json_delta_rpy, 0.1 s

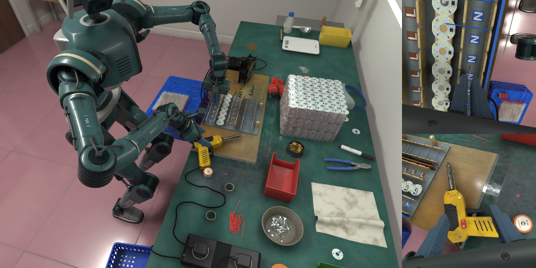R 438 -138 101, 55 31 -78, 48 -87 -1, 62. L 439 144 43, 0 0 -100, -98 17 0, 6. Base. Camera 550 -822 868, -12 67 -73, 98 19 1

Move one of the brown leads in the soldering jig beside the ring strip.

{"left": {"position": {"x": 0.0, "y": 0.1, "z": -7.9}, "grip": 0.07}}
